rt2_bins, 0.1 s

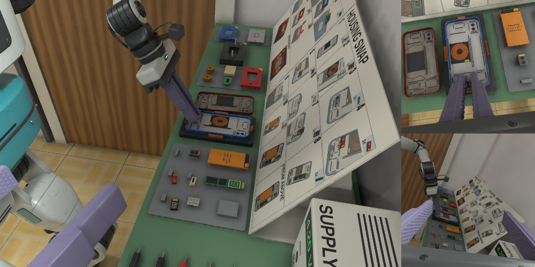R 402 -205 303, 24 97 -7, 93 -21 29, 128. L 423 250 34, 50 1 -86, 0 -100 -1, 11. Camera 564 -355 533, -15 73 -67, 98 20 0

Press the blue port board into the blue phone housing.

0 128 128 128 128 128 128 0 128 128 128 128 128 128 232
